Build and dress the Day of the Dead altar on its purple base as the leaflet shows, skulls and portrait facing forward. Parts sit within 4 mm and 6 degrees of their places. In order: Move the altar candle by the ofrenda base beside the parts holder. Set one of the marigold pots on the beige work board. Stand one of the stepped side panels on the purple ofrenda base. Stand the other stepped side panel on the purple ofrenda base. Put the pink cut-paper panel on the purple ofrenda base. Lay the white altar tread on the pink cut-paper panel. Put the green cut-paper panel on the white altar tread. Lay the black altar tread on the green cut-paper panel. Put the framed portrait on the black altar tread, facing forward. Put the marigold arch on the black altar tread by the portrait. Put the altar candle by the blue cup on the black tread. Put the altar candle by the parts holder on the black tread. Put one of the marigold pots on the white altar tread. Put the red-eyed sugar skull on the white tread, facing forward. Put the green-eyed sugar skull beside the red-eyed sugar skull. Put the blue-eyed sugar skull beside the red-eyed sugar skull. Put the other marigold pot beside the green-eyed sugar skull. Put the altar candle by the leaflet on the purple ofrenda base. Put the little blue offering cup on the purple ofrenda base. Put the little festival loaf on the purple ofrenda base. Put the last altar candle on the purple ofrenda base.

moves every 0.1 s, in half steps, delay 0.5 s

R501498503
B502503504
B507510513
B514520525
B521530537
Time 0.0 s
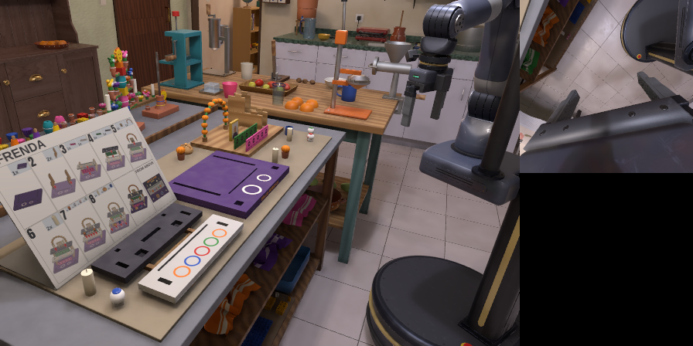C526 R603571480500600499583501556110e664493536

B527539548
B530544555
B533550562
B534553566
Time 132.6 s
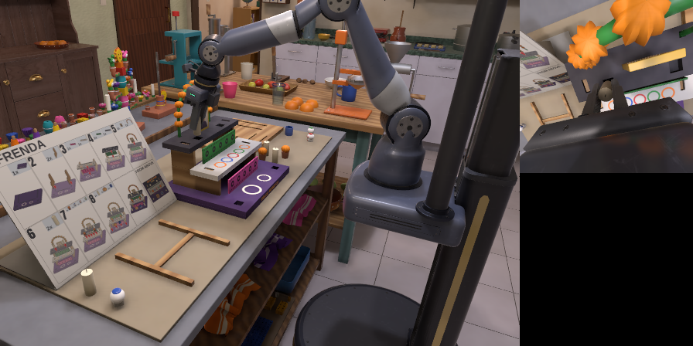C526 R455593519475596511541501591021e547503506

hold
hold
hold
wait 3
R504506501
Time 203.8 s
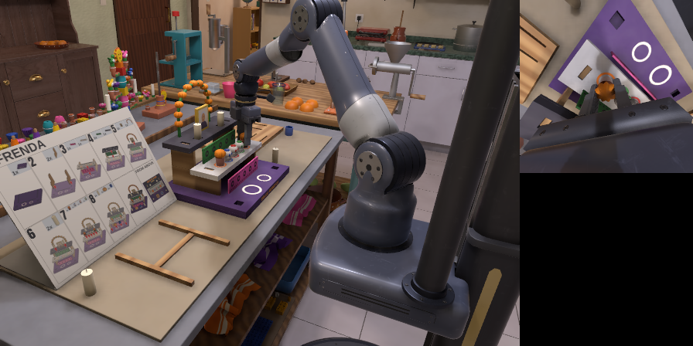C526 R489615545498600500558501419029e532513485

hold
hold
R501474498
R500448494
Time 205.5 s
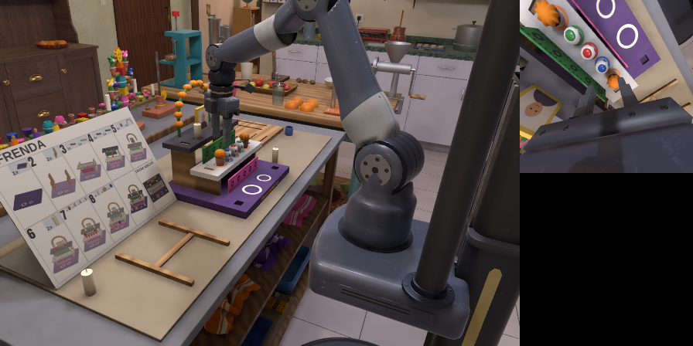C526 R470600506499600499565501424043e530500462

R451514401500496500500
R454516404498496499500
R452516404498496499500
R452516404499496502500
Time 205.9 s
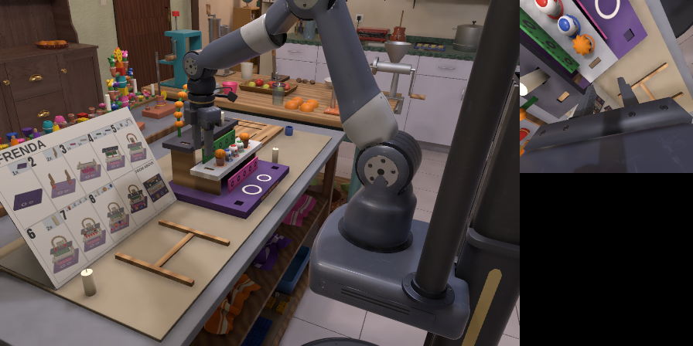C526 R459602484498600500567501426040e526500453

R453516406499496502500
R453518406500496500500
R453520406500496500500
R454522404499496502500
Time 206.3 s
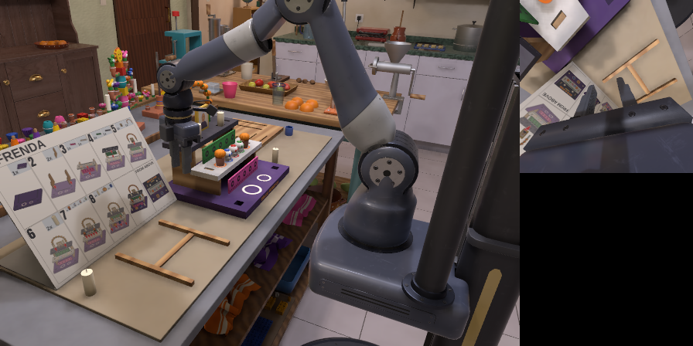C526 R450606465499600500569500427040e519502445

R455522407499494502497
R453522406
R454524404498496499500
R455526407500494500500
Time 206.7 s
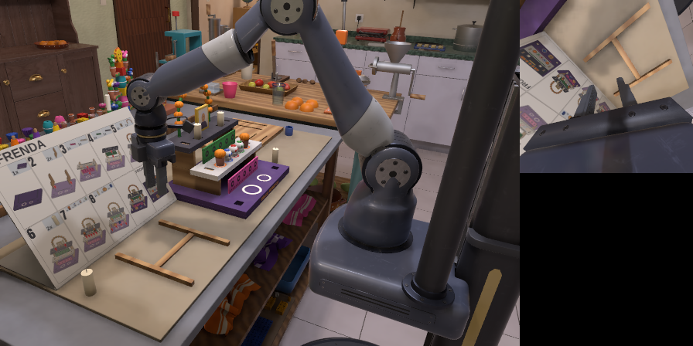C526 R439610443499600500571501430040e511506437

R455530409500494500500
R460530417499494502500
R465528427499494502500
R476522451
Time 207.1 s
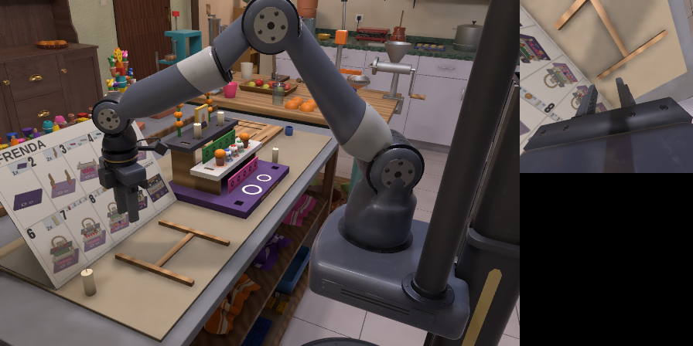C526 R429615422499600500573500432037e502514427

R486520469
R495514485
R500506496500498500500
R502502501
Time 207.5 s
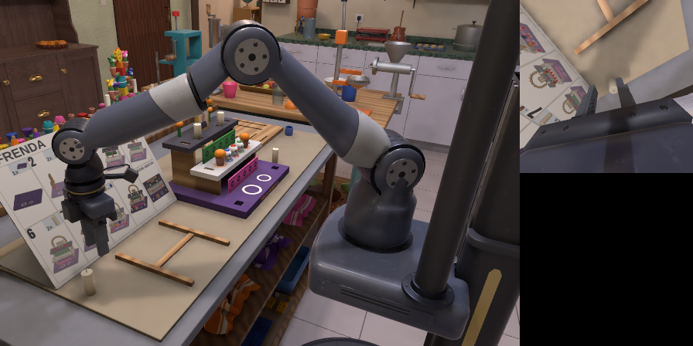C526 R419623402499600500577501436037e495525417

hold
hold
hold
hold
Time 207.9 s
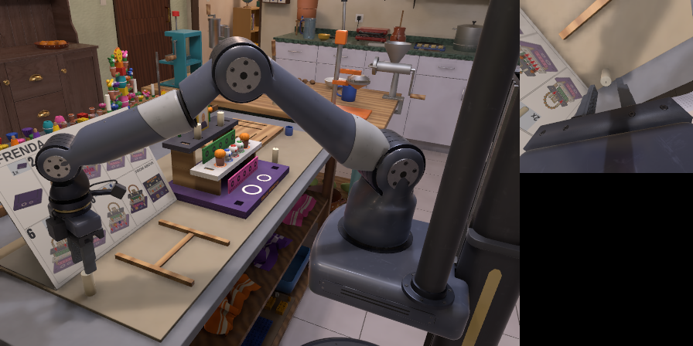C526 R417626399500600500577501436037e492530415

hold
R503498503
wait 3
R504520501
R503544503
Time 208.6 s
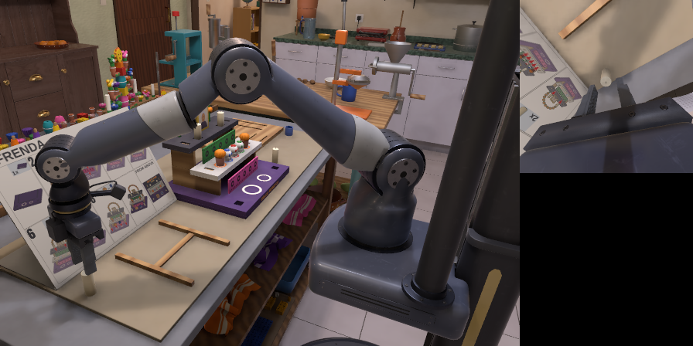C526 R417626399500600500577501437037e492530415

R503550503
R503540503499500502494
R503526503
R502512501
hold
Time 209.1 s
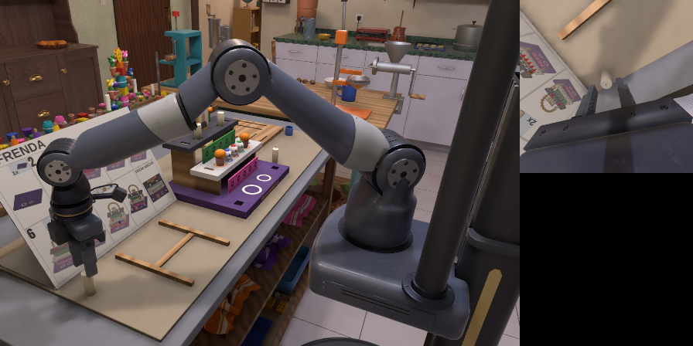C526 R418631400500600500577500437037e491532415

R502500501
R502498501500500500493
hold
R502498501500500500493
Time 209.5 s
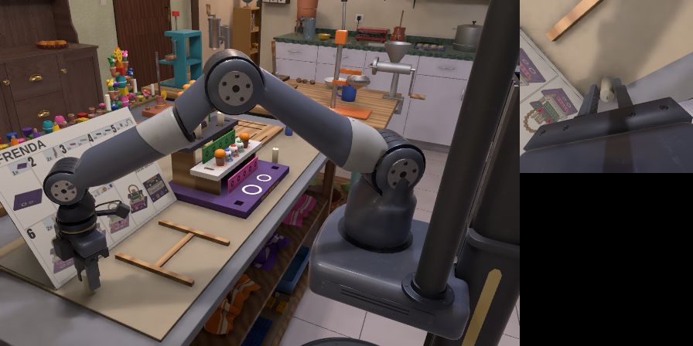C526 R418638400499600500577501437031e489535415

hold
hold
R502498501500500500493
hold
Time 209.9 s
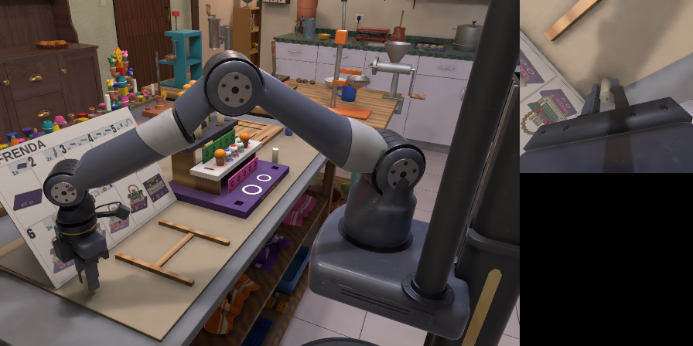C526 R418638400499600500577501437021e489535415

R502498501500500500504
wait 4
R511486510
R523474525
R543470550
R560472569
R568474581
R570478583
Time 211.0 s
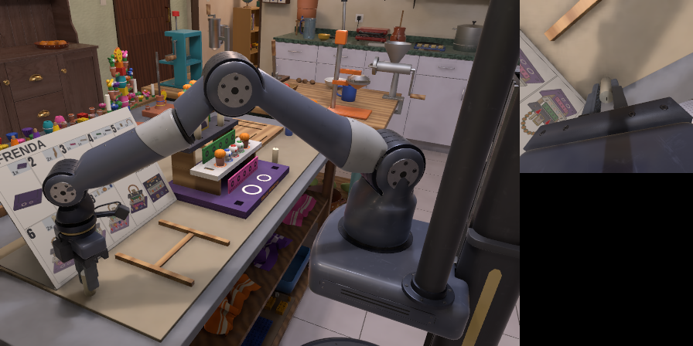C526 R418638400500600500577500437021e490534415

R573482584
R572484582
R572484584
R573486586
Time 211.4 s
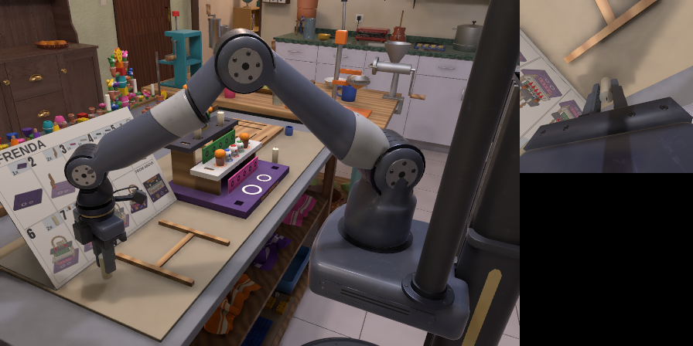C526 R428632412499600500577501436021e497521422

R573488586
R572490584
R572492584
R572494584
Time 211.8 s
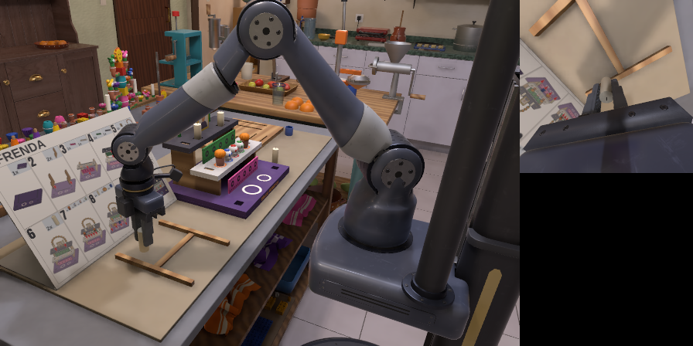C526 R443628430499600500577501437021e506510432

R570494583
R572496584
R572500584
R570502583
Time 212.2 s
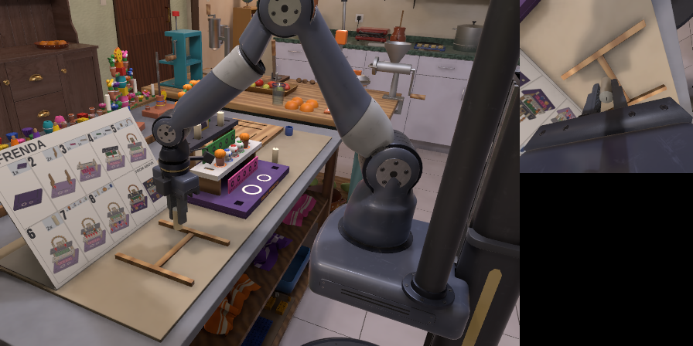C526 R460626452499600500577501437021e515503441

R564504575
R558508568
R542510549
R527512531
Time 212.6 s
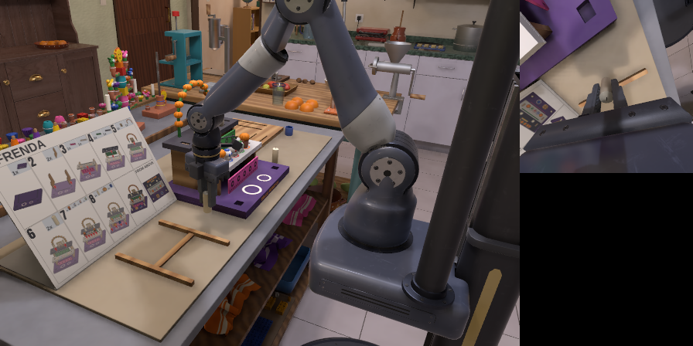C526 R476625471499600500577501436021e524500450

R512510513
R505506504
hold
R501500498
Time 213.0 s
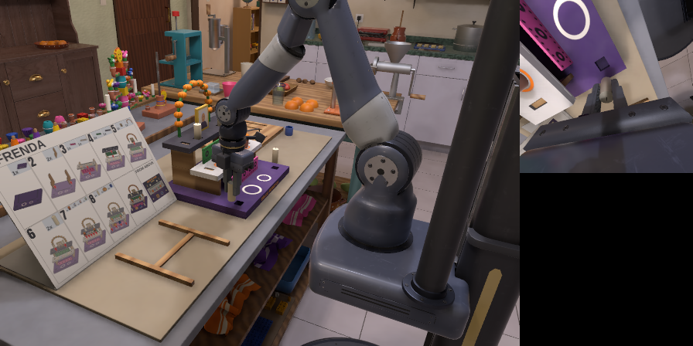C526 R487627484499600500577501436021e529499458

hold
hold
hold
hold
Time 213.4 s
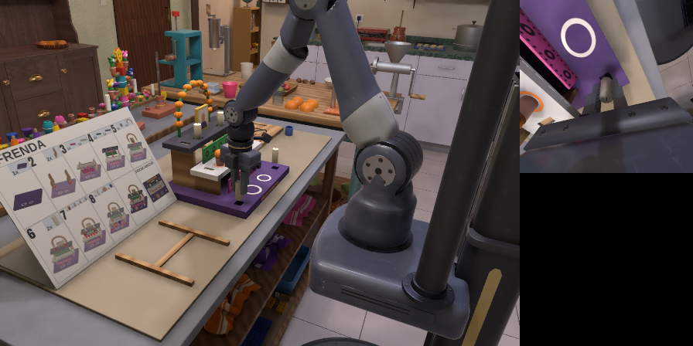C526 R489629487500600501577501436021e528500459

hold
R500500500
hold
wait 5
R500508500
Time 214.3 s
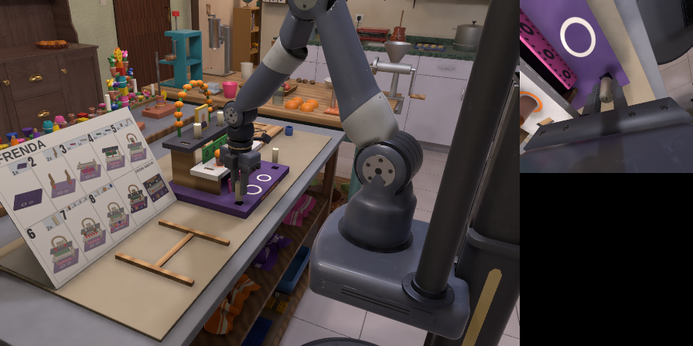C526 R489629487500600501577501436021e528500459

R500516500
R503514499
R503508499
R502506501
R500506500
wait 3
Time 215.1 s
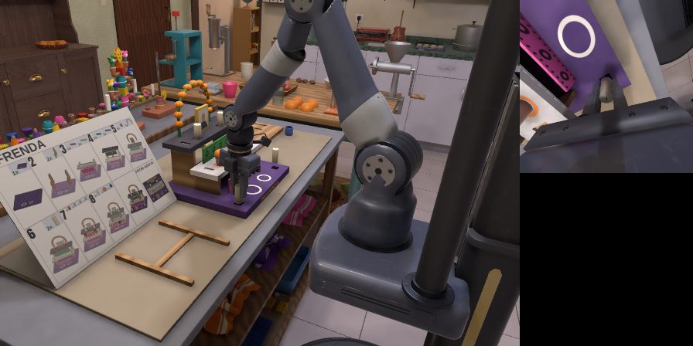C526 R489632487500600501577501436021e526502461

R502508501
R502514501
R502512501
R502506501
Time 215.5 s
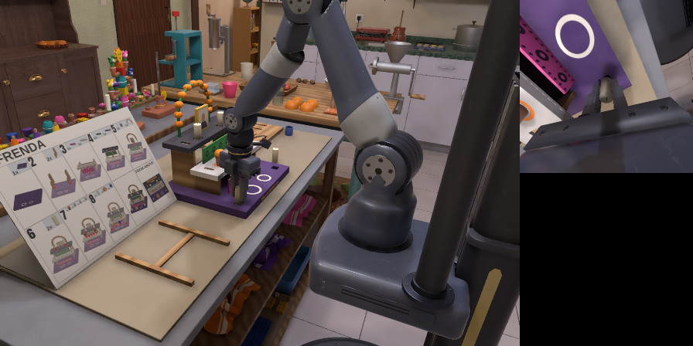C526 R489633487500600501577501436021e526502461

hold
hold
R501500498500500500515
hold
hold
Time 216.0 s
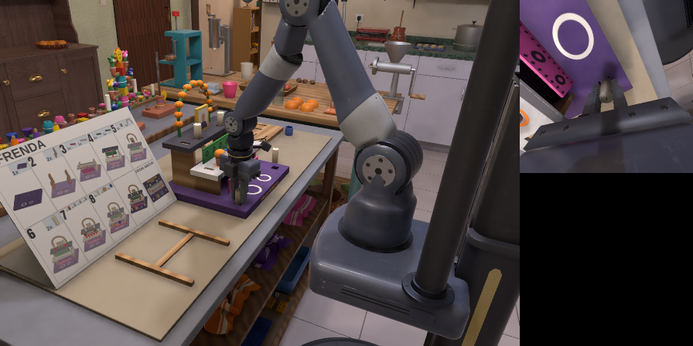C526 R489635487500600501577501436021e524504462

hold
hold
hold
R501474503
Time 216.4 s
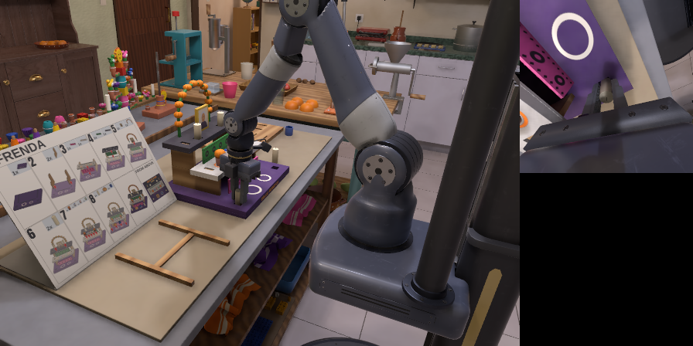C526 R489635487500600501577501436034e524504462

R503450503500502500500
R507448511500508500500
R511460523500514500500
R521468546500524500500
R531470567500532500505
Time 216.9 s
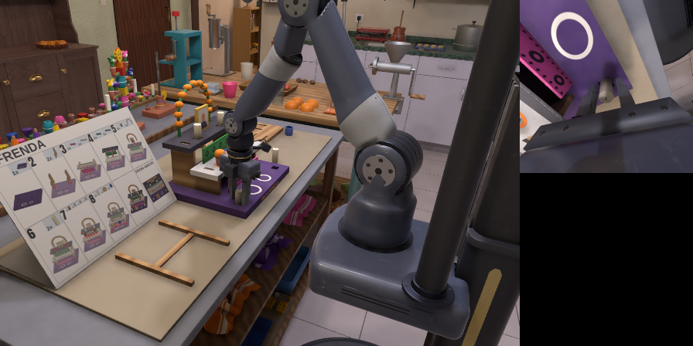C526 R489633487500600501577501436036e525503461

R535476583499534502500
R539484591500534500505
R544492595500536500500
R542496594500534500505
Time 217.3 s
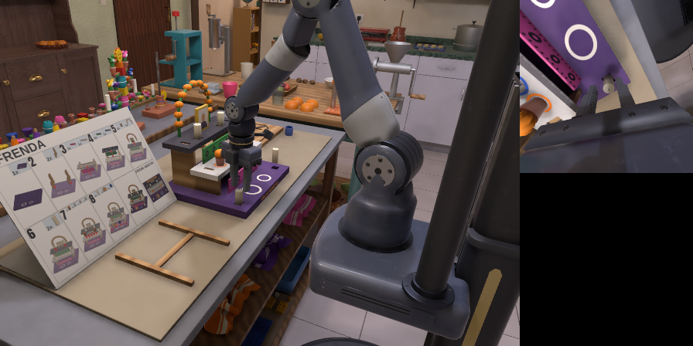C526 R491625491500600501572501430036e532498460

R541498596500534500500
R539500591501534498500
R537506584501536498500
R533510572502534501500
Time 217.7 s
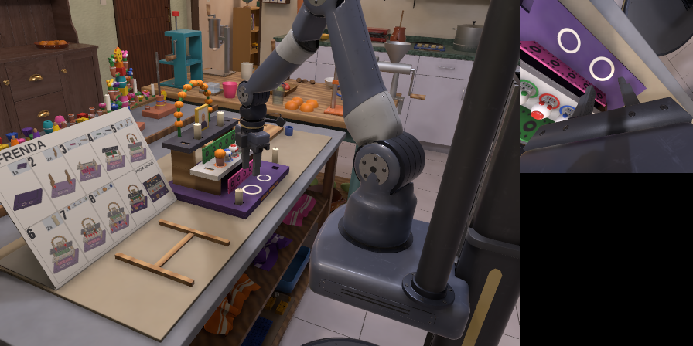C526 R499620509499600500551501414045e538500468

R523512549502526501500
R512512526501516498500
R506506513
R501502503502502501500
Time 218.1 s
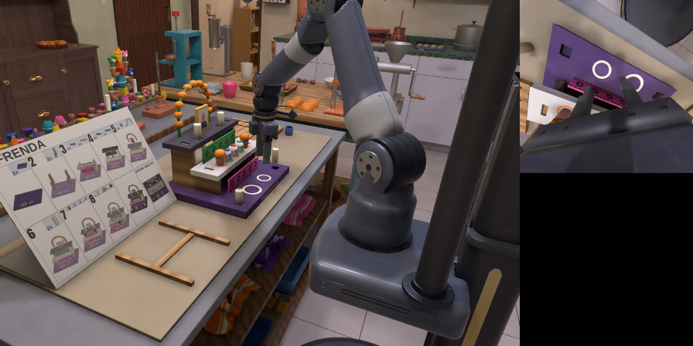C526 R507620530499600500527500404050e541505479

hold
R501498498
hold
B500495500
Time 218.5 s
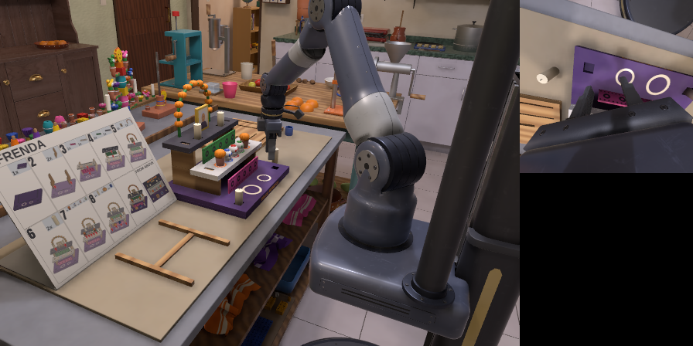C526 R512623540500600500509500400050e541508484

B500486500
B500477500
B500468499
B500459499
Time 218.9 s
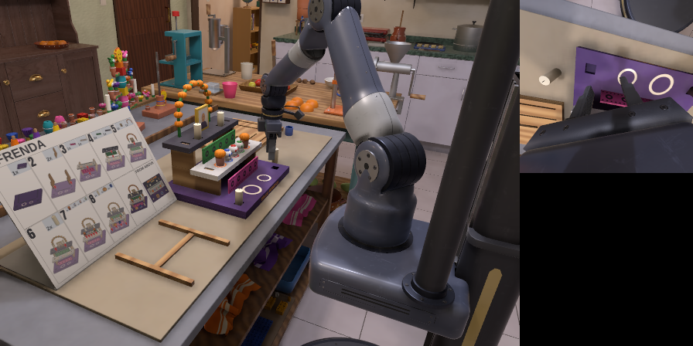C526 R512623540499600501509501400050e541508484

B500451499
B500445499
B500442499
B500438499
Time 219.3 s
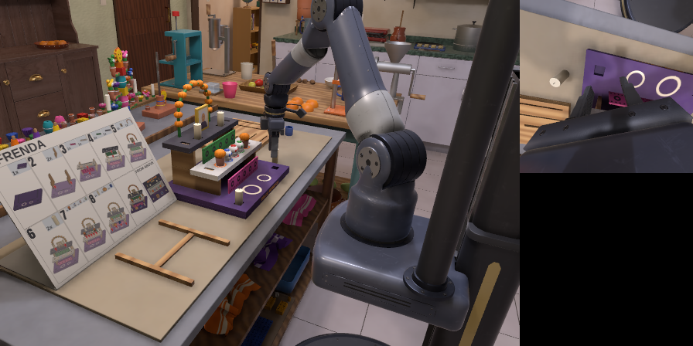C526 R515623548499600501509501400050e545508492

B500433499
B500432499
B500433499
B500433498
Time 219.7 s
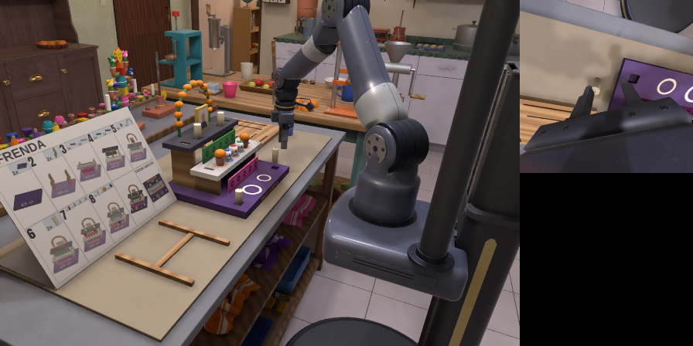C526 R526623570499600501509501400050e555508514

B500435498
B500441499
B500446499
B500452499
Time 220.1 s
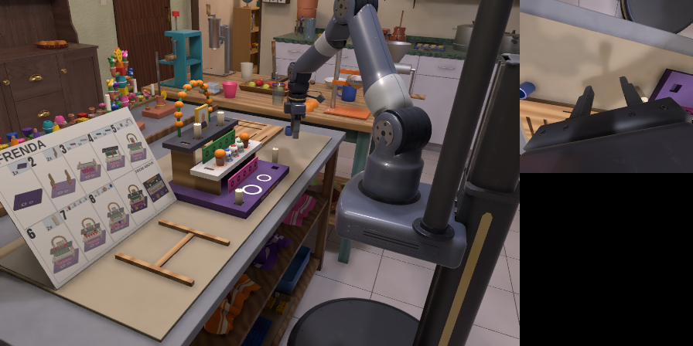C526 R538623597499600501509501400050e568508541

B500459499
B500467500
B500476500
B500486500
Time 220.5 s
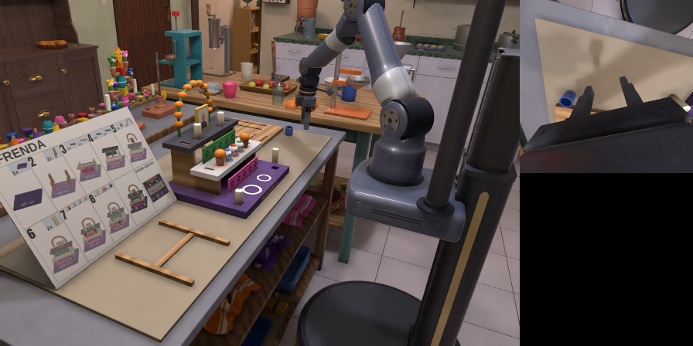C526 R551623624499600501508501400050e579508565

hold
hold
hold
hold
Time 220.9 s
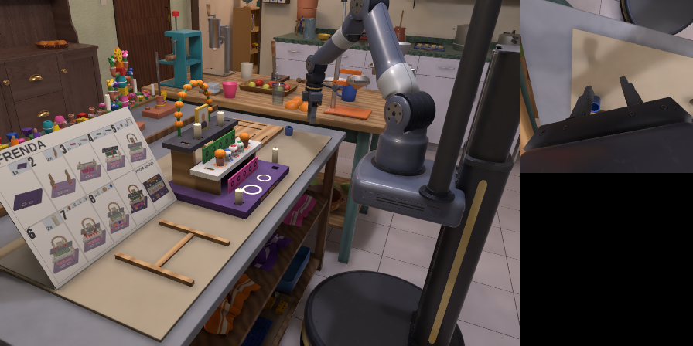C526 R557623636499600501508501400050e586508579

R500498500
R487492506
R472488513
R446498525500498500500
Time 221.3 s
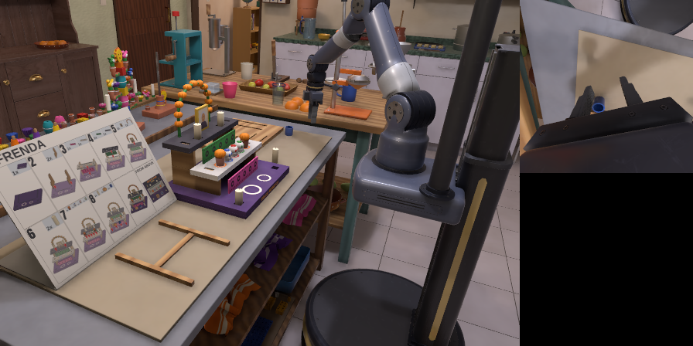C526 R557623636499600501508501400050e586508580

R427512535
R425524536
R433528533
R454528521500498500500
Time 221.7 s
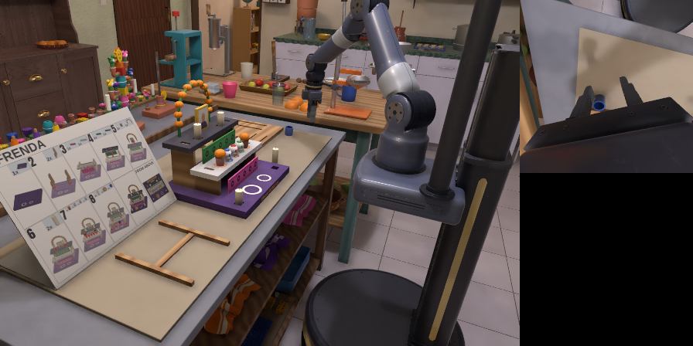C526 R554622638499600501508501400050e585509580

R476524513
R490516505
R498508499
hold
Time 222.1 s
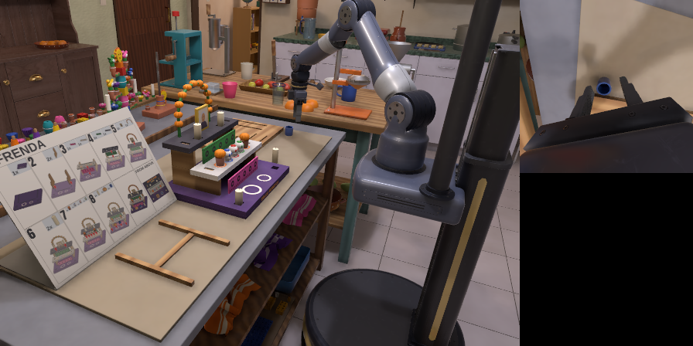C526 R538626646500600501509501400050e575519587

R503500499
hold
hold
hold
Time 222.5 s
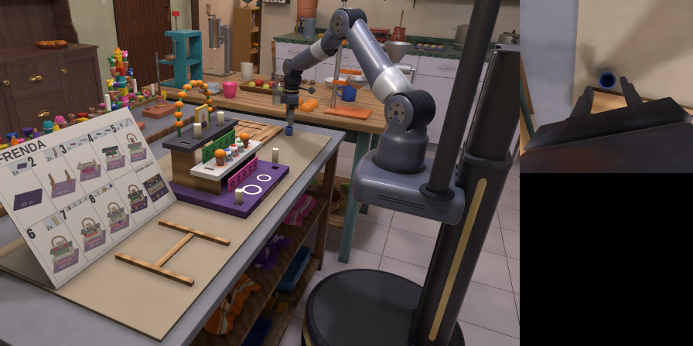C526 R535630647500600500510500400050e573524589

hold
hold
R501498498
R501498496
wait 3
R501520498
R503540497
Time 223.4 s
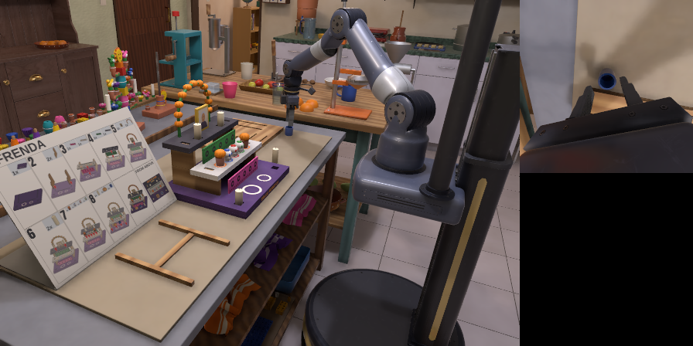C526 R535630647500600501510501400050e573523589

R503546497
R503540497500500500494
R501526498
R501512498
R501502498
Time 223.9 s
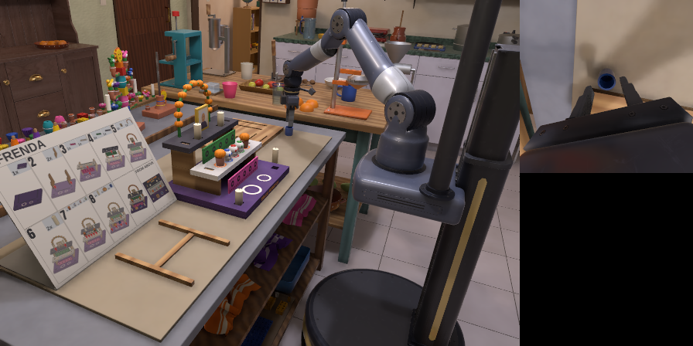C526 R535634647500600501510501400050e572525590

hold
hold
R503500499500500500495
hold
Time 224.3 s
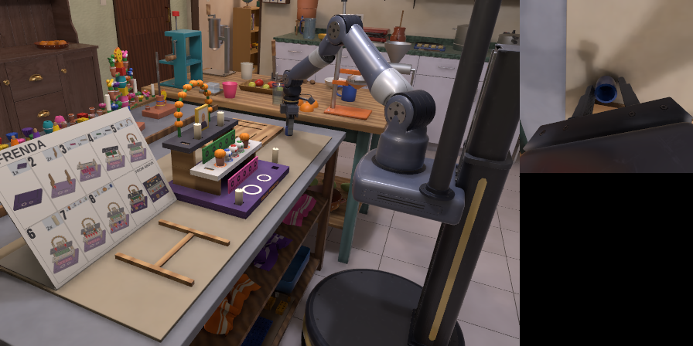C526 R535641647500600500510500400044e571529592

R501498498500500500495
R500498500500500500495
R500498500500500500495
hold
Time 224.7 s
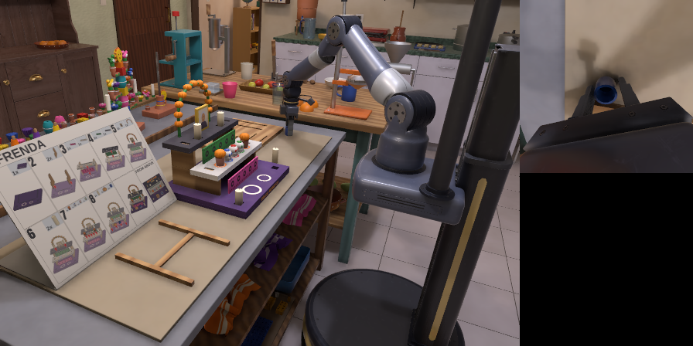C526 R535641647500600500510500400041e571529592

R503498499501500503495
hold
R501498498500500500500
R501498498500500500504
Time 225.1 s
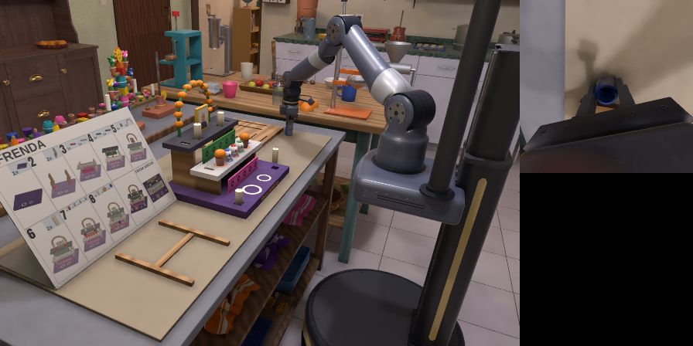C526 R535642647500600500510500400036e571529592

hold
hold
R500498500
R500492494
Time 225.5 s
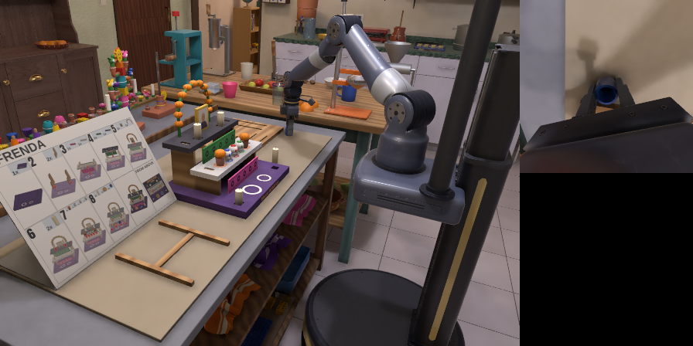C526 R535642647499600501510501400035e571529592

R502482482500498500500
R504472459500494500500
R508468431500490500500
R508468409500488500500
R506470402500486500500
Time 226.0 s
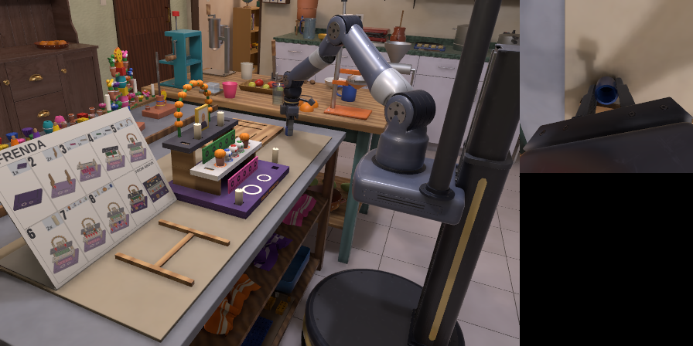C526 R535641647499600501510501400035e571528591

R503472399499488497500
R501476398498490499500
R499480399498490499500
R495480398500488500500
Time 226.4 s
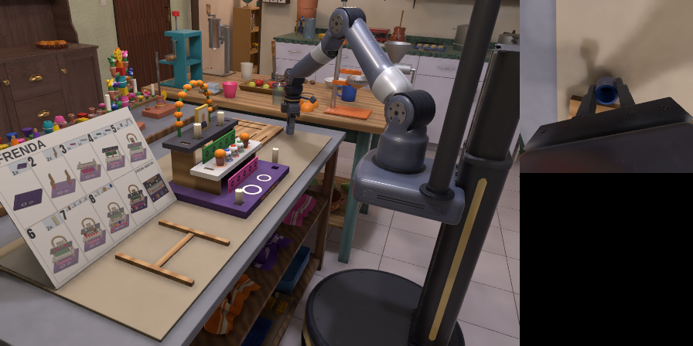C526 R536636635499600501515501401035e572518583

R490482400500488500500
R489484398498490499500
R484488398498490499500
R482490399499490502500
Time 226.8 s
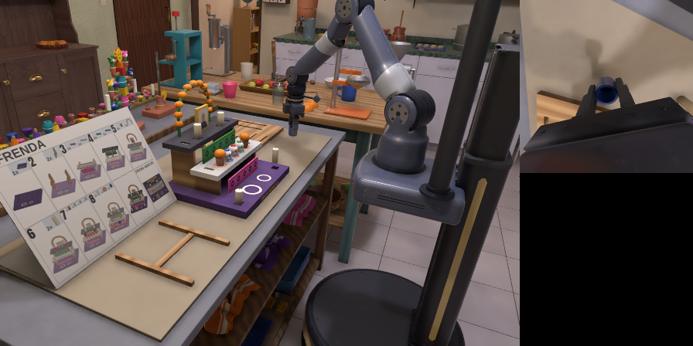C526 R536630610500600501525501403035e574507570

R476492402499490502500
R474494403498490499500
R469496404498490499500
R467498405500490500500
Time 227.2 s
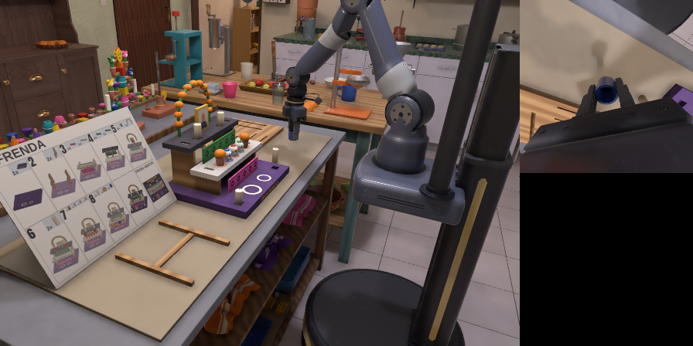C526 R534627591500600501532501405035e574500557

R460500406499488502500
R457504408497488501500
R454508411498488499500
R451510414500488500500
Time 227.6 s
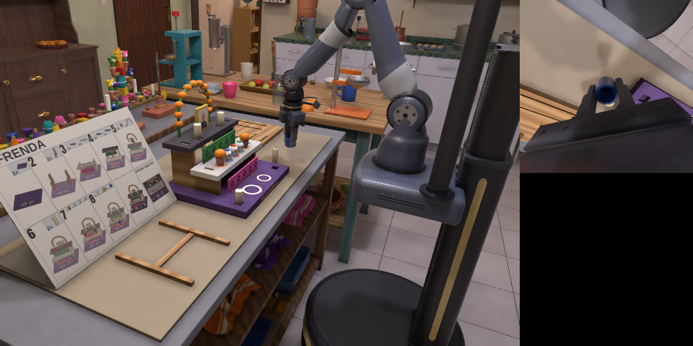C526 R528626566500600501540501408035e572498546

R451512418499488502500
R457514431497488501500
R464514448498488499500
R476514466500492500500
